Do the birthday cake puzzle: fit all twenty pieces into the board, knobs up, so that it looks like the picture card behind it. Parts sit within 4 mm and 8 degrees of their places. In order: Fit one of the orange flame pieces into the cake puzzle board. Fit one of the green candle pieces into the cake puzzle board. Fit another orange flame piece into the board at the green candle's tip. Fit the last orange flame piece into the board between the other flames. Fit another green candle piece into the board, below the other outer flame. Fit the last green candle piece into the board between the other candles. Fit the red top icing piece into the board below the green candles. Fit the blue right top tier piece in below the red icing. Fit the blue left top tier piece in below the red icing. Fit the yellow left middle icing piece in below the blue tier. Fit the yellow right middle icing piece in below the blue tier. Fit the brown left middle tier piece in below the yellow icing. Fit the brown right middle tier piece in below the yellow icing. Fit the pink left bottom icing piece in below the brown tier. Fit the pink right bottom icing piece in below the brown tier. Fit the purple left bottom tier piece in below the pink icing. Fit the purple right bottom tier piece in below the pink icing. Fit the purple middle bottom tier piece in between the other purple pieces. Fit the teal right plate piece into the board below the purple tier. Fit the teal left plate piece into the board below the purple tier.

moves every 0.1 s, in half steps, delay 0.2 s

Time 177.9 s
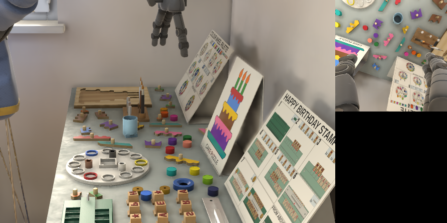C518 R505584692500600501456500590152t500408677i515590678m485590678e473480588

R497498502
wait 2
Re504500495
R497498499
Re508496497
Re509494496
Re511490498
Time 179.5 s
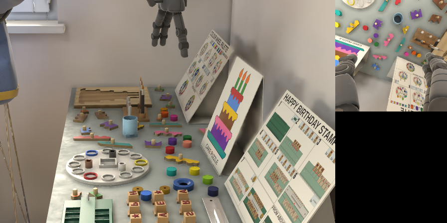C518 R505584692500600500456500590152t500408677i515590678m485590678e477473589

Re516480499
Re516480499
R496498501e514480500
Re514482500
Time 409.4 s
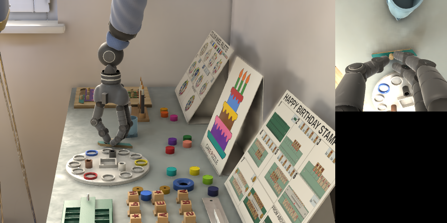C518 R461651658500600500593500464004t500486677i515514679m485512678e485500574

Rt500504498i500493498m500498499
R498492501i500494498m500499499
R497482502e489504483
R496464505500502500500e482506469
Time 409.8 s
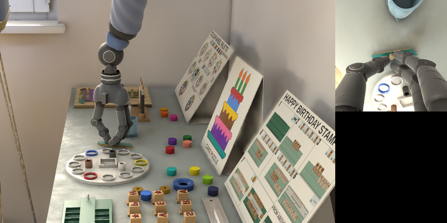C518 R461651658500600500593500464002t500486676i515513678m485508678e485499574

R493446512e477514465
R489432534500508500500e492508491
R478428568497518499500
R471432598497526499500
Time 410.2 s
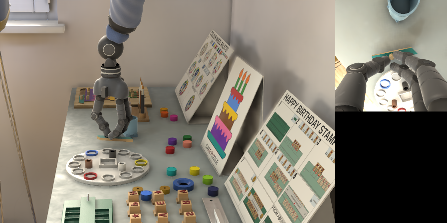C518 R460643660500600500593500463001t500487677i515513678m485508677e482501570

R467442613498528501500
R462462616500530500500e551492627
R462484616500532500500e544504639
R461498622500534500500
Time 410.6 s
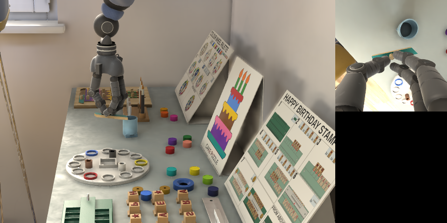C518 R454630679500600500584500447001t500487677i515513678m485508677e493498594

R460506620500532500500
R461508615500530500500e519524634
R464508605500528500500e513504628
R469506598502526499500e505506612
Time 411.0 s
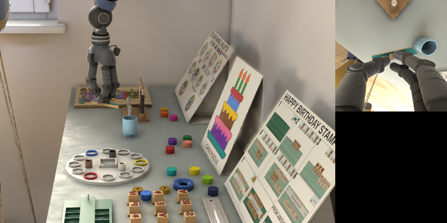C518 R447630701500600500571500430001t500487677i515513678m485508677e499501618

R466506604502528499500e497518612
R461508612502532499500e492526615
R461508622502532499500
R461512622500532500500
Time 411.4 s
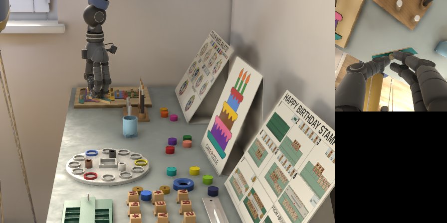C518 R439632725500600500553500415001t500487677i515513678m485508677e500504652

R461510622500534500500
R460510620502534499500
R459508623502532499500
R461508622501532497500
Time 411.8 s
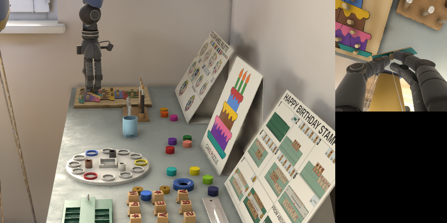C518 R431635750499600499531500405001t500487677i515513678m485508677e494512677

R460510620501532497500
R460510620502532499500
R461510622502532499500e449522596
R461510619502532499500e444490607
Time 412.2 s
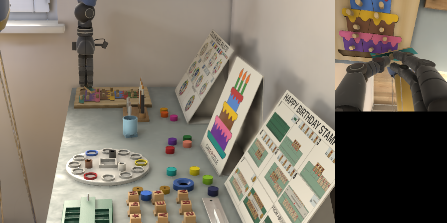C518 R424637773500600499511499401001t500487677i515513678m485508677e487516694

R469514595503526498500e450480591
R478518568503518498500e464496558
R488516532502510499500
hold
